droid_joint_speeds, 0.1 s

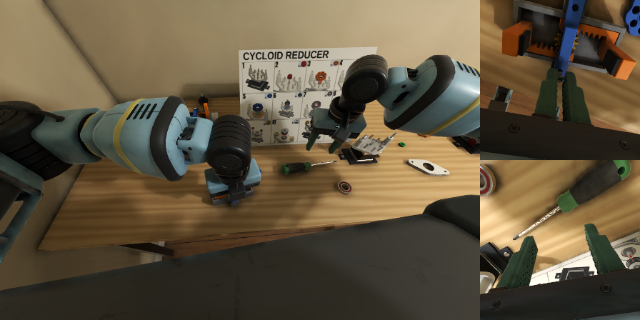R joints 109 61 -79 115 87 -94 73, 460 -302 90, 0 0 -100, 35 94 0, 56. L joints 116 11 -93 113 85 -88 -70, 362 -23 64, 0 0 -100, 12 -99 0, 8. Torso joints 377. Base. Camera 196 -12 468, 56 -9 -82, -16 -99 0

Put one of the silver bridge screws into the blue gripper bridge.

[0.00, 0.00, 0.00, 0.00, 0.00, 0.00, 0.00, 0.49, -0.03, -0.02, -0.03, 0.01, -0.04, 0.02, 0.03, 1.00, 0.000, 0.000, 0.000, 0.00]
